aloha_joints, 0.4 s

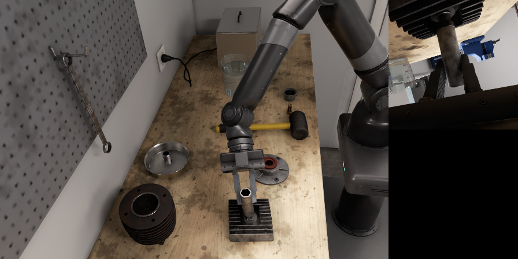R joints -2 30 37 114 67 40 61, 439 448 969, -19 82 -53, -98 -17 8, 26. Camera 381 945 1658, 24 -71 -66, -97 -22 -12
[-0.030, 0.517, 0.639, 1.990, 1.162, 0.706, 1.065, 0.24]

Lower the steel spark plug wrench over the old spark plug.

[-0.029, 0.518, 0.644, 2.001, 1.175, 0.697, 1.052, 0.00]
